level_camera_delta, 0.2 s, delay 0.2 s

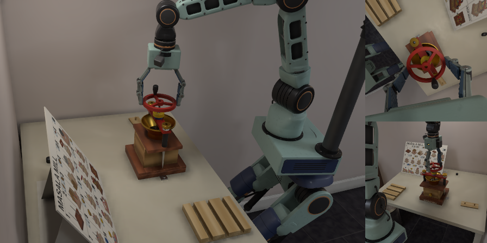R -14 538 1060, 0 100 1, -99 0 -14, 108. Camera 783, 6 50 87, 99 -11 0

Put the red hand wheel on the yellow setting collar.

R501504499500500500490
